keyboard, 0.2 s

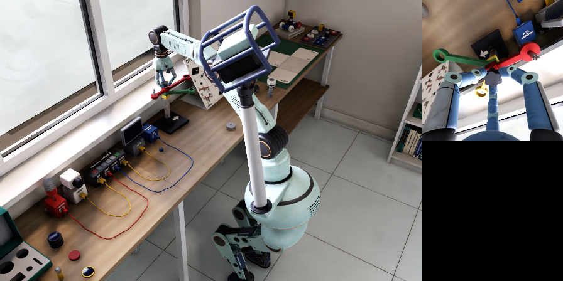R -228 1046 1734, 3 100 1, -99 2 13, 25, tips 0 -20 145, 19 10 145, -17 11 146. Base. Camera 1309, 0 63 78, 100 0 0

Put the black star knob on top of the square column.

> a1 e24 x15
